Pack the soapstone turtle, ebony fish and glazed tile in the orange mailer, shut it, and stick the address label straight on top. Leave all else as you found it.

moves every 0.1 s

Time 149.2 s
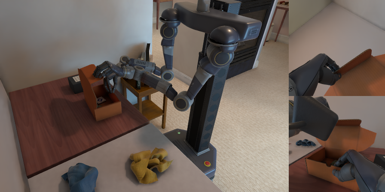C534 R449667510509571430418465454000t515538624i521552626m504550625r488547622l474551609e537665564 L436627485416532456528595514000t516461624i522448626m504447624r488448622l473451609e551657470

Li499511496m500504499l500501499
hold
hold
L498508496502500496500t501490497i499506498m500502499r500502499
L496512495503500495500t500499500i499500500m500500499r500501500
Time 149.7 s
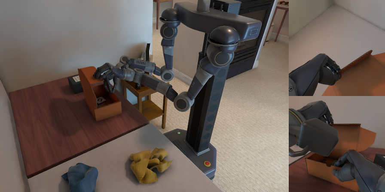C534 R449667510509571430418465454000t515538624i521552626m504550625r488547622l474551609e537665564 L436628484415531456527595514000t516461624i522447626m504447625r488448622l473451608e552657470

L494515494503499495500t500501500i500499500m500499500r500498500l500498501
L493517493502499495500t500502499i500498499m500498499r500498500l500497501
L492519493503499495500t500502499i500497500m500499499r500497499l500496500
L491521492503499494500t500505499i500493498m500496498r500493499l500489500
L489523491503499494500t500514499i500485497m500490498r501481499l498480500
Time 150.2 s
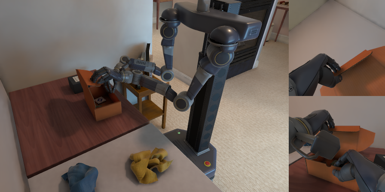C534 R449667510509571430418465454000t515538624i521552626m504550625r488547622l474551609e537665564 L434633483417536457532593517016t516468625i522438627m504437626r487440623l473448609e551657470

L487522491504499493500t499517499i499484497m500487498r501484498l499481501
L488519491504499493500t499515499i498485497m500489498
L491515493504499494500t500504500i499496500m500494499r500497499l501491500
L501508498t500498500i500503501m500500499r500501500
L511501504t500496501m500505500
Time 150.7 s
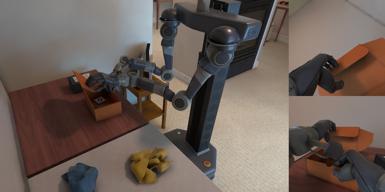C534 R449667510509571430418465454000t515538624i521552626m504550625r488547622l474551609e537665564 L429642480421545459540589522050t515484624i521420625m504417624r488424621l473424610e549656470

L517496507i500507501m500506500
L518494508i499507500m500506501
L518494507t500499500i499507500m500505501
L516494506m500505501
L510496503i500504500
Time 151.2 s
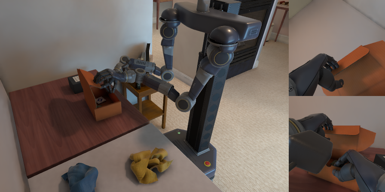C534 R449667510509571430418465454000t515538624i521552626m504550625r488547622l474551609e538665564 L439638485421546459540589522040t515481624i521427626m504424625r488425621l473423609e555659471

Rt503519493l495499500 L503499501m499504500
L500501500500500499500
Li500501499
Li500500499
Rt503515495i500490496m500498499r500499500l498500500 Li500499499
R501501501t501505499i500496499m500499500l499500500 Li500498500
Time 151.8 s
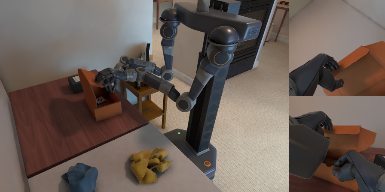C534 R449667510509571430418465454000t515538624i521552626m504550625r488547622l474551609e537665564 L439638486422547459541589522039t515481624i521429625m503426626r488425621l473423609e555659471

Rt500499500i500501500m500501500r500501500l500501500 Li500497501m501502500
Rt500498500i499502500m500502500r500502500l499502500
R501499501t500497500i499503500m500503500r500505500l499503500 Lm501502499
R501491501t500496500i499504500m500505500r500505500l500503500
R500482501t500488499i500515499m500512499r500515501l496521500 L502499500
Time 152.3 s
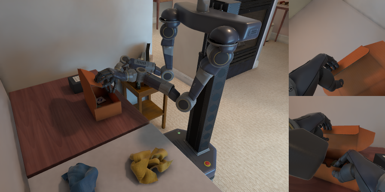C534 R449666510509570429417466456004t515534625i520554627m504553625r487551622l475553609e537665564 L439638485422547459541588522040t515481624i521426626m504425625r488425621l473423609e555659471

R499475501500500500500t500482500i500524498m500518500r500523500l497521500 L508494504501500498500
R497474503502501500500t500487500i501519498m500514500l498516500 L516488508502500496500
R488473511505503499500i501510499m500512501r500511499l500509499 L522485510503500495500
R478472519507506498500r500505499 L525485512504500494500m500502500
R472470523508507498500i500499500r500502500e456493514 L523486508506501495500
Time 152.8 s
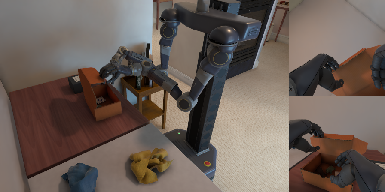C534 R443653515507574434414470458040t515519624i521575625m504573625r487573622l472576609e526664566 L448633490425554461548584526040t515481624i521426626m504427625r488425621l473423609e557659473

R469469524509507498500e451488516 L520487502507502497500m500501500
R467470524509507498500 L518484487509504502500m500498500
R466470522508506498500 L517480473511505506500
R465470520506504499500 L514479462512506509500
R463471517503503499500 L509481458512508509500
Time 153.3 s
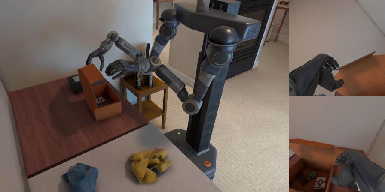C534 R424637528503583445409480464040t515519624i521574625m504574626r487575622l472577609e500655574 L456624482420556477546581536040t515481624i521426626m504426625r488425621l473423609e566663470

R460475514 L501490454512508506500
R459479511499501499500 L493499451512508502500
R463489504496500499500 L486507452512508498500
R469498497494499499500 L482511455513507495500
R476505494493499498500 L484511462513506492500
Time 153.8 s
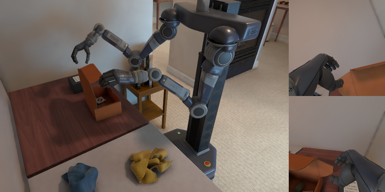C534 R403629532506581441408481465040t515519624i521574625m504574626r487575622l472577609e484642576 L451624457418557502551572547040t515481624i521426626m504426625r488425621l473423609e568663465

R482507493493499498500 L487509471513506490500
R491505495 L491507479513506489500
R499501498 L493505484512506488500
L495504488511505487500
L496503490511504487500
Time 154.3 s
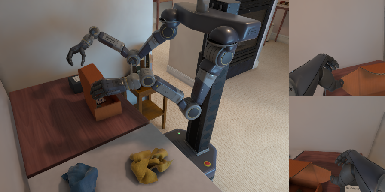C534 R398631530508577436408481465040t515519624i521574625m504574626r487575622l472577609e482640574 L446628446433570525569547555040t515481624i521426626m504426625r488425621l473423609e556658456

L496503491512503487500
L496503492511503488500
L497502493509503490500
L499502495507502492500
L500501498
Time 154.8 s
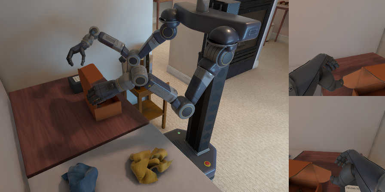C534 R398631530508577436408481465040t515519624i521574625m504574626r487575622l472577609e482640574 L444631443450576542580521557040t515481624i521426626m504426625r488425621l473423609e547652450

hold
hold
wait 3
R502498499
hold
hold
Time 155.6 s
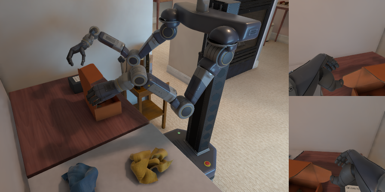C534 R398630530508577436408481465040t515519624i521574625m504574626r487575622l472577609e482640574 L444631443451576542580520557040t515481624i521426626m504426625r488425621l473423609e546651450

hold
R503505495t500506500i500495500m500495500r500495500l500494500 L499504504t500495500i500506499m500504500r500505500l500504500
R505510490499500500500 L497510509
R506512488i500495500m500495500r500494500l500494500 L496513511501499499500t500495500i500506500m500504500
R506513488t499505500i500495500m500494500r500494500l500494500 L496513511t500496500i500504500m500504500r500505500l500504500
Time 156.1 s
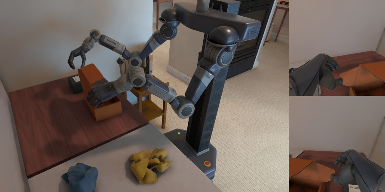C534 R400635526508576436408480465029t516525624i521569625m504569626r487569622l472571609e484643573 L442635447451576542579519558030t515476624i521432625m504430625r488430621l473427609e547652452

R506512488i500495500m500495500r500494500l500495500 L496512511t500496500i500504500m500504500l500504500
R506511489500499500500t500504500i500495500m500494500r500494500l500495500 L497511510t500496500i500505500m500504500r500505500l500504500
R504506493t500504500i500495500m500494500r500494500l500495500 L499506505t500496500i500504500m500504500r500505500l500505500
Rt500505500i500495500m500494500r500494500l500495500 Lt500496500i500504500m500504500r500505500l500505500
Ri500495500m500494500r500494500l500495500 Lt500496500i500505500m500504500r500505500l500505500
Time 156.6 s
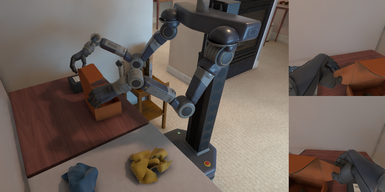C534 R401639522509576436409481465015t515531624i521562625m504560626r487560622l472563609e487646571 L441639450451576542579519558018t515470624i521438625m504436625r488438621l473434609e548654454

Rt500505500i500495500m500494500r500494500l500495500 Lt500496500m500504500r500505500l500505500
Rt500505500i500495500m500494500r500494500l500496500 Lt500495500i500505500m500504500r500505500l500505500
Rt500505500i500495500m500494500r500494500l500496500 Lt500495500i500505500m500504500r500505500l500505500
Rt500505500i500494500l500495500 Lt500495500i500505500m500504500r500505500l500505500
Rt500505500i500494500m500497499 Lt500495500i500505500m500504500r500505500l500505500
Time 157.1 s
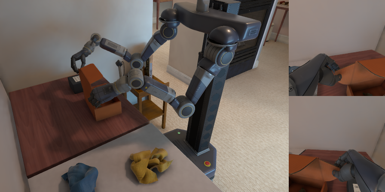C534 R401639522509576436409481465001t515537625i521554626m504553626r487552622l472556609e487645571 L441639450451576542579519558005t515463625i521445626m504442625r488445622l473442609e548654454

Rt500501500i500497500r500497500l500495500 Lt500495500i500505500m500504500r500505500l500505500
Rt500506497i500498498m500497498r500496500l500494500 Lt500495500i500502500m500505500l500505500
Rt501512496i500495497m500495498 L501500500t500500499i500501499m500505500
Rt502515495i500494497m500495498 Lt500498499i500502499m500502500r500501500
R501499500 Lt500492497i500507498m500500499r500503500l500504500
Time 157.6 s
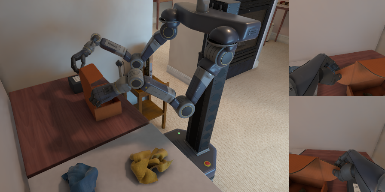C534 R401639522509576436409481464000t515539624i521553625m504552626r487548622l472549609e487645571 L441639450451576542579519558001t515462625i521446626m504447626r488449622l473447609e548654454

Ri499493497m501494497r500499500 Lt501485496i499509498m500500499
Rt501513495m501493497 L502500500t501482494i499510496m500502498
Lt501484495i499511496m500504498
Lr500501500
Lt501486495
Li499512495
hold
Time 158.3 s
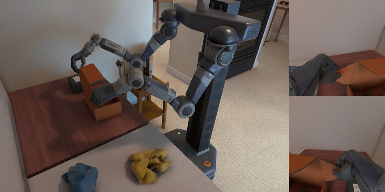C534 R401639522509576436409481464000t515539624i521553625m504552626r487547622l472549609e487645571 L441639450451576542579519558000t516459625i522446626m504445625r488453622l473451610e549654454

R503499501500503499500 L503500501500497499500
R505499502501506498500 L505500503501493498500
R508499502501510496500 L507500505503490497500
R511499503502514494500 L509500507504487495500
R513499503502515492500i500494498r501498498 L510500508506485494500
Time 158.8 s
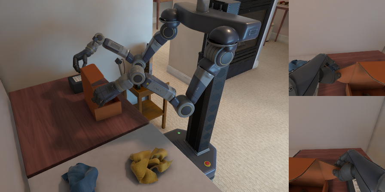C534 R404639523504577436403486478000t515539624i521552625m504552626r487548623l472549609e490649570 L443639452449577538571513569000t515459625i522447626m504445625r488453622l473451610e548654457

R513499502501515491500 L509500509507485494500
R513499499500514490500 L508500509508486494500
R514499498500514489500i500496499r501495498e502502499 L508500510509486494500i498511496m500506497
R514499496499514489500 L507500512509486495500
R514500496499514489500 L505500513509486495500
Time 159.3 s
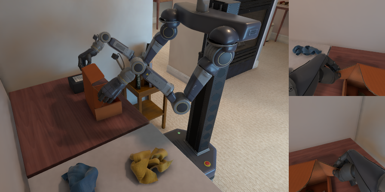C534 R410639525500577437400504506000t514538624i521551625m504552626r487549622l472549609e493651569 L447639456447577535549495587000t515459625i521447626m504445625r488453622l473451610e545653462

R514500494498514490500 L505500513509486496500
R513499494497515491500 L504501513509485497500
R513499493496515492500 L503501513509485498500
R513500493496515493500 L503501514508485500500
R514501493495515494500 L503502515507485501500
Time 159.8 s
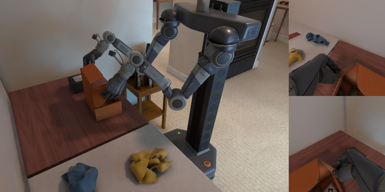C534 R416639522493574433408521533000t515537624i521552625m504551626r487547622l472549609e496653565 L449639462440574531522478595000t515460625i521447626m504445625r488453622l473451610e541651467

R514501493494516496500 L503503516506484502500
R515502493493516497500 L503504516505484504500
R515503492493516498500 L503505516505484505500
R515504492493515500500 L503506516504485506500t502484494m501504499
R515506491492515501500 L502507516503486507500
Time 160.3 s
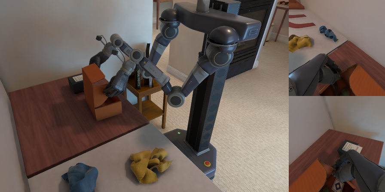C534 R422641520474567431422528556001t515536625i522552625m504552626r487548622l472549609e504658562 L450640469427566516495471596000t515461625i521447626m504445624r488453622l473451610e542652474

R516508493491514503500 L503509516502486509500
R516510494490511506500t502517494i499496498m500494497 L505511515500488511500
R515513497490508510500 L507514513497492513500
R515516500491504513500 L509517511494496514500
R514518502493501515500 L510519508491499514500
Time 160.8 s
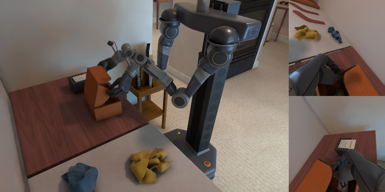C534 R428645519450550429431526567001t515536625i521552625m504552626r487548622l472549609e527665563 L453646475413550497481472594000t515461625i521447626m505445625r488453622l473451610e551657476

R512519504495499516500 L510520506488501513500
R509519505497498515500 L510519504488502510500
R507516504498498513500 L508516503490502508500
R505511502499498508500 L505512502494502505500
R503507500500499503500
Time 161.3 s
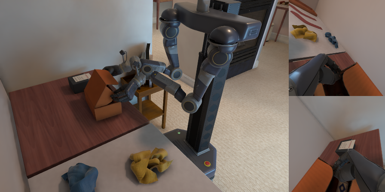C534 R432652522440532426425511566000t515537624i521552625m504552626r487548622l472549609e551664566 L457653476406532490486488598000t515461625i521447626m505446625r488453622l473451610e564662473

L501503500499501500500
hold
Lt503483494
Rt502514496i500497499 Lt501491497i499505498m500501499
Rt502513496i500498499m500495498 L500500499t499500500i500501500m500500501
Rt502511497 L505500501t500502500i500498500m500498500r500498500l500498500
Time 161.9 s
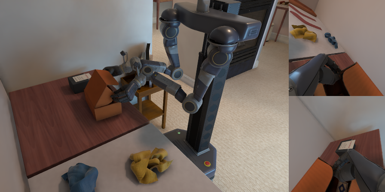C534 R432653522440532427425510566000t515537624i521552625m504552626r487548622l472549609e552664566 L458653476406531490486489598001t515462625i521447626m505446625r488453622l473451610e564662473

L513499503t500502500i500497500m500497500r500497500l500497500
Rt502510497m500496498 L519498505500501499500t500503499i500496499m500496499r500495500l500495500
Rt501510497i500498500 L522496505500501498500t500506499i500490500m500492500r500488500l500490500
Rr500499500 L519495503499504495500t500515499i500484500m500486501r500476501l500483500
Rm501495498r500501500 L512493498498509492500t500521500i500481500m500478501r500476500l499479501
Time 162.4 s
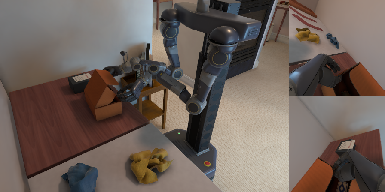C534 R432653522440532427425511566001t516537624i521553625m503552626r488545621l472549609e552664566 L466652479407536493489490599018t515470625i521437626m505437625r488440622l473440610e570664472

Rt501509497 L507491495496512490500t500524500i500476500m500475501r500476500l500475501
Rr500501500 L506490494495513489500t500525500i500473500m500473500r500476500l498475498
L505488494495513488500t500520499i500478499m499480499l500481496
L505488495495513488500r500484499l501488496
L505486495495514489500
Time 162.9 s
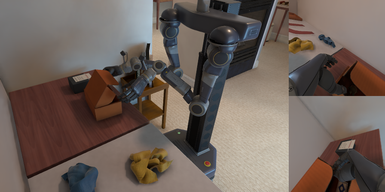C534 R432653522440532427425511566001t516537624i522553626m504552626r488546621l472549609e552664566 L470647477417555510511498599085t515503624i521403625m504403625r488406622l473409609e573664470

L504483495494514490500t500502500m500499500l500493497
L500477497493514491500l499495498
L492470500492514493500
L480466504492514493500
L468466506493513491500
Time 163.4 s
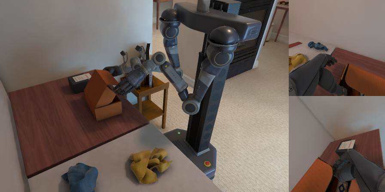C534 R432653522440532427425511566001t516537624i522553626m504552626r488546621l472549609e552664566 L467634476431569522537506593088t515505624i521402625m504402625r488401621l472402605e559661471

L463471509494512488500
L467479511494511487500e447467500
L474486512495511487500
L480492512496511486500
L484497513496511486500
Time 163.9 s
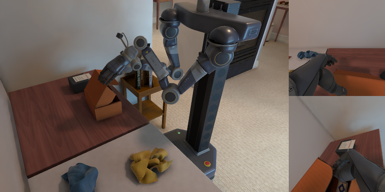C534 R432653522440532427425511566000t516537624i522553626m504552626r488546621l472549609e552664566 L451625482456586527557503582088t515505624i521402625m504402625r488401621l472401605e533644471

L486500514496511486500
L487501514497510486500
L488503514497510486500
L489504513497511486500
L490504513497512486500
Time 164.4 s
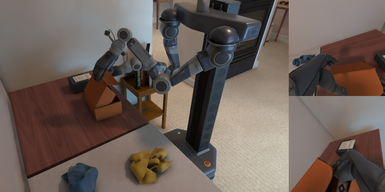C534 R432653522440532427425511566001t516537624i522553626m504552626r488546621l472549609e552664566 L444626490487595527572490569088t515505624i521402625m504402625r488401621l472401605e522631474

L491505512497511486500
L492506510497511487500
L492507509497512487500
L493508508497512487500
L496508506497511489500
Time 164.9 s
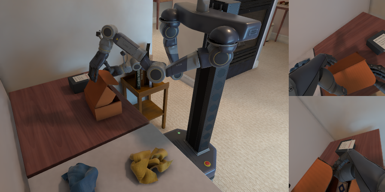C534 R432653522440532427425511566000t516537624i522553626m504552626r488546621l472549609e552664566 L440630496519596521581473552088t515505624i521402625m504402625r488401621l472401605e515616478

L498508503498509491500
L500505501499506494500
Rt499509498i499497499 L501502499
L501500499
hold
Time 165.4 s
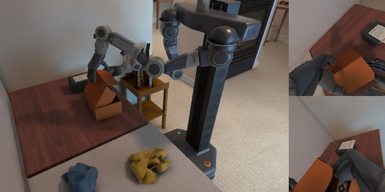C534 R432653522440532427425511566001t515537625i521553626m504552626r488546621l472549609e552664566 L440633496529594517582466545088t515505624i521402625m504402625r488401621l472401605e513611479

hold
hold
L502505501499500500500
L503511502499501500500
L503512501
L502511500
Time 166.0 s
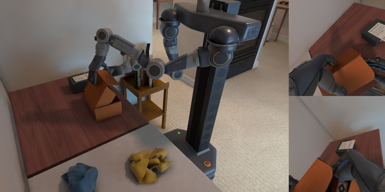C534 R432653522440532427425511566001t515537625i521553626m504552626r488546621l472549609e552664566 L440636497530594515583467545088t515505624i521402625m504402625r488401621l472401605e514614479

L501510500
L501509500
hold
L501501499
hold
hold
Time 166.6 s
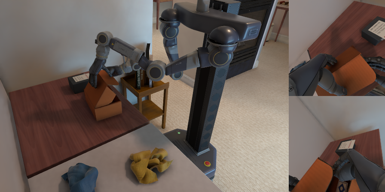C534 R432653522440532427425511566001t515537625i521553626m504552626r488546621l472549609e552664566 L440640497529594515583467545089t515505624i521402625m504402625r488401621l472401605e515616479

Li499500501
Rt500507497i500498499m500496498
R501500498t500502500i500499500m500499500
Rt500499500i500501500m500501500r500501500l500501500 Li500501500
R505499502t500498500i500502500m500502500r500503500l500503500
R510499506t500497500i500504500m500504500r500504500l500504500
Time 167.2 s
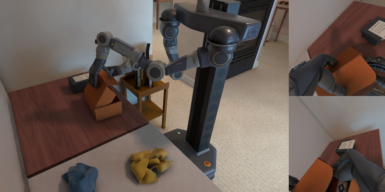C534 R433653523440532426425511565004t515536625i521555626m504554626r488547621l472550609e552663566 L440640497530594515583467545089t515505624i521402626m504402625r488401621l472401605e515616479

R513498508t500496500i500504500m500504500r500505500l499505500
R513498509t500489500i500512500m500511500r500515501l499514500 Li501500499
R512497509t500484499i500517499m500520498r500524501l500524500
R511497508t500488500i500515500m500516499
R507498505t500493499i500509500l501511500
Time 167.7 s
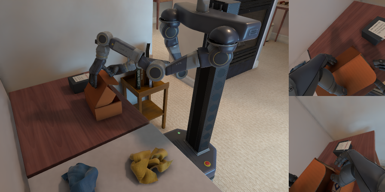C534 R439652527441532426425511565036t515521625i521571625m504573625r488570622l472573609e560661567 L440640497530594515583467545089t515505624i521402625m504401625r488401621l472401605e515616479

Rt500498500m500502500r500505500l501504500 Li500500501
hold
hold
R501498505503499501500t500503500i500499500r500499500l500499500 L502501500499500503500t500495500i500506500r500505500l500503502
R499497512508497502500t500507499i500497500m500499500 L503502500498500505500t500487500i499500500r500513500l500510504
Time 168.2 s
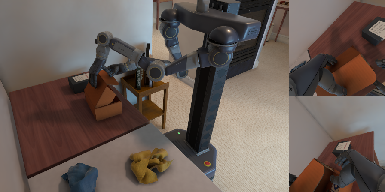C534 R439652529441533427425510565040t515519625i521574626m504575625r488574622l473576609e561661567 L440640497528595515583468545088t515505624i521402626m504401625r488402621l472402606e515617479

R498496518512495503500t500502500i500498500m500498500 L504503500496500507500t500495501i500501500m500501500r500505500l500504502
R496497522515494503500l500499500 L505504501495500509500t500495501i500503501m500502500
R496497522517494503500 L506506502495500510500t500495501i500507501m500505500r500502500l500499500
R496497521517493504500m500499500 L506506501494500510500t500494500m500505500r500502500l500502501
R495498520516493506500 L505506501494501511500i500505500
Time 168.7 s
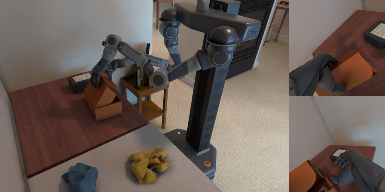C534 R437651540446549431418488556036t515522625i521572626m504573625r488573622l473575609e558662567 L441643497512599506587487547077t515496625i521405626m504404625r488409621l472407608e520627477

R495499518516492506500 L505506502494500511500r500503501
R495499516515492507500 L506506502495500510500t500497500i500505500m500503500r500502500l500502501
R494499514515492508500 L505507502495500510500t500497500i500505500m500504500
R494499512515492509500 L504507501494500511500t500496500i500505500m500504500r500501500l500502501
R493499511514492509500 L504507501494500511500t500496500i500505500m500504500r500501500l500502500
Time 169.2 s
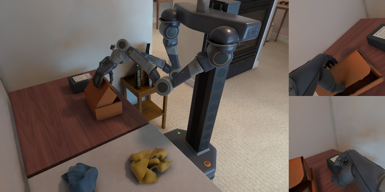C534 R433651549448560439414463536035t515522625i521572626m504572625r488573622l473575609e553663565 L442646498491599495588510547069t515492625i521408625m504408625r488411621l472410609e527637476

R493500510513492510500 L504508501495500510500t500496500i500505500m500504500l500503500
R493499509513492511500 L504509501495500510500t500496500i500505500m500504500r500501500l500502500
R494500508513492511500 L503509500495500509500t501496500i500505501m500504500r500501500l500500499
R493501508512492511500 L502511500495500509500t501496500i500506501m500504500r500501500l499499499
R493503508512492512500 L503513500495500509500t501496500i500506500m500504500r500501500l499499498
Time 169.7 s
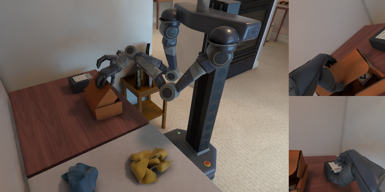C534 R428652554445563445420441512035t515522625i521572626m504572625r488573622l473575609e546665563 L443650498473595485584530545062t515489625i521412626m504412625r488412621l473417611e534645474

R492503508512492513500 L505514501495500510500t501496500r500501500l499499498
R492505508511493513500 L507513502495500510500r500501500
R492506509510493513500 L508512503494500510500i500503500r500501500
R493507509509494515500 L509510503494500510500r500501500
R492508509509495516500 L510508504495500510500t500498500m500503500r500501500
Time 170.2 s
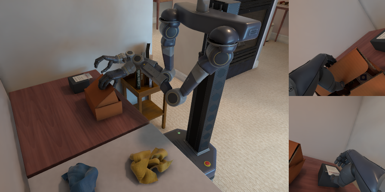C534 R423655559436558449438423490035t515522625i521572626m504572625r488573622l473575609e539665561 L445655499456586476576551540060t515487625i521413625m504412625r488413621l473416609e542652471

R492510508509495516500 L509506503496499508500
R491510507508496515500 L507504503497500506500r500501500
R491510505506497513500 L504503502498500503500t500496499i500507500m500505499l500502500
R491509502505498510500 Lr500501500
R495505500
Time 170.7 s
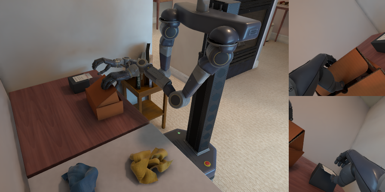C534 R417660562426547451460412476035t515522625i521572626m504572625r488573622l473575609e530665559 L447656501448581472571559538058t515486624i521414625m504413625r488414621l473418609e546654471

L502501499500500500500
Lr500501500
hold
R501499500 Lt500497500i499504500m500503500
L501499499502500496500t500499500i500501500m500501500
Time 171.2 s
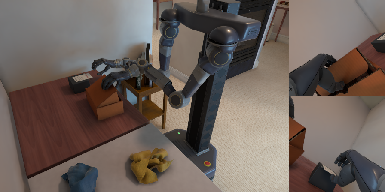C534 R417660562426547452461412475035t515522625i521572626m504572625r488573622l473575609e529665559 L447656501448581472571559538058t515486624i521414625m504414625r488415621l473418609e546654471

L500498499504500492500t500501500i500499500m500499500r500499500l500499500
L499498498506500489500t500502500i500498500m500498500r500497500l500497500
L499498498507500486500t500502500i500497500m500497500
L499498498508500485500i500499500
L499499498508499485500r500501500
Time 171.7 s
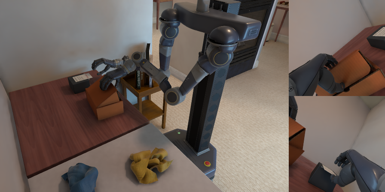C534 R417660563426547452461412475035t515522625i521572626m504572625r488573622l473575609e529665559 L447655501468593483582536544066t515491624i521410625m504410625r488412621l473415609e540650473

L499500498508499485500r500501500
L499501498508500484500
L499503499508500484500t500497500e484485502
L501507499508500485500m500502501
L502510499508500485500t500499500
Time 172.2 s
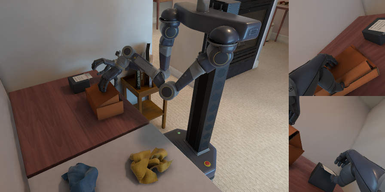C534 R417660562426547452461412475035t515522625i521572626m504572625r488573622l473575609e529665559 L448656501494600497588506547064t515489624i521411625m504410625r488413621l473415609e532643475

L502511500507500486500m500502501
L502511500505500490500m500502501
L502511499504500494500i500502500
L503508500m500503500
L503503500i500502500
